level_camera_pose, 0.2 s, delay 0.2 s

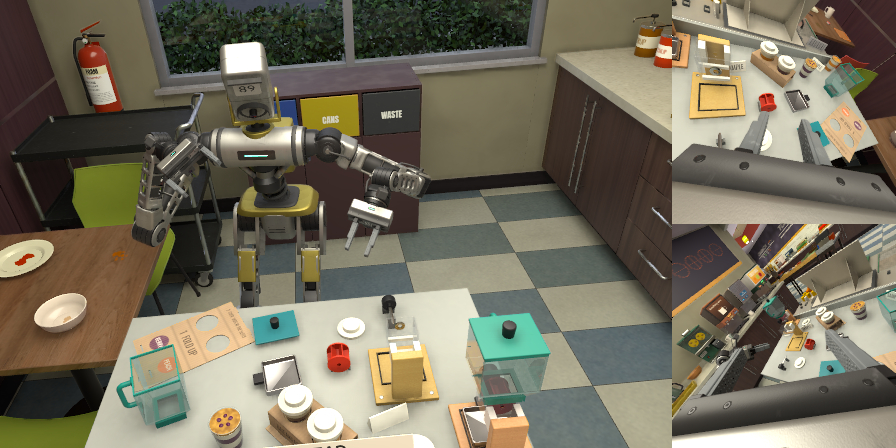R -397 630 1199, 69 16 -71, -69 43 -57, 110. L 5 800 1078, -40 54 -74, -92 -21 34, 42. Base. Camera 1043, -4 56 83, 100 6 0
R401657550569516429431543443110 L501700519460554426408479534042 B500500500

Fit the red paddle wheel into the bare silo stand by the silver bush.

R401658550569516429431544443110 L494709507481571432402489516042
